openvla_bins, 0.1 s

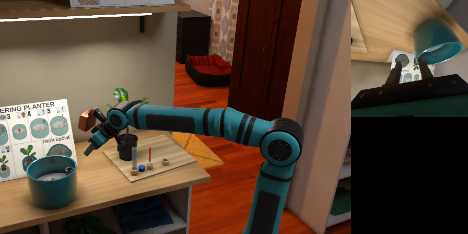R -323 124 1465, -60 58 55, -39 38 -84, 43. Camera 1779, 4 -90 -42

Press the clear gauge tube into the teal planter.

144 126 135 129 129 135 99
